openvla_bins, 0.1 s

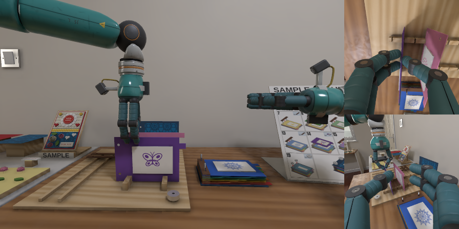R 193 -31 392, -92 -4 39, 39 -7 92, 26, tips 0 -22 146, 12 21 147, -12 21 147. L -97 54 414, 0 100 8, 2 -8 100, 0, tips 0 8 146, 12 -9 146, -12 -8 147. Base. Head 36 4. Camera 213, 0 -100 -8

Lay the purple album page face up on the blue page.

128 128 128 128 128 128 54 128 128 128 128 128 128 128 128 128 128 125 128 128 128 128 0 128 132 128 128 130 128 128 126 128 128 128 128 128 128
